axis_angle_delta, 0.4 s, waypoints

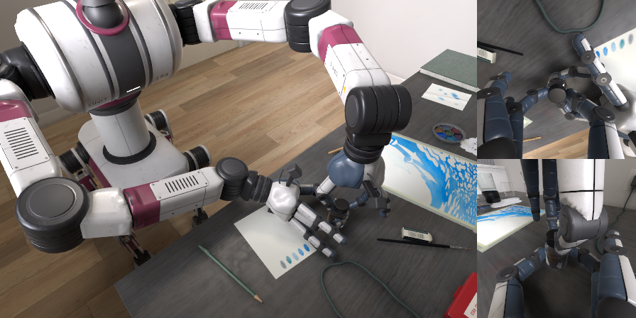R 786 173 769, 79 57 -23, 60 -80 9, 30, tips 0 -25 144, 23 84 143, 0 23 146, -23 87 141. L 794 179 801, 0 0 -100, -62 -78 0, 23, tips 0 22 144, 23 -77 145, 0 -18 146, -23 -79 145. Camera 943 -201 1296, -56 44 -70, 65 76 -4

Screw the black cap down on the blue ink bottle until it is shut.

right position: 0.0 0.0 0.0; gripper: 1.5; thumb: 0.0 2.6 -1.1; index: 0.0 0.5 -0.4; middle: 0.0 -4.1 -2.1; ring: 0.0 0.0 0.0
left position: 0.1 0.1 -0.1; rotation: 0.00 0.00 -1.00 13.7; gripper: 0.8; thumb: 0.0 -2.7 -1.2; index: 0.0 0.0 0.0; middle: 0.0 3.6 -2.1; ring: 0.0 0.0 0.0
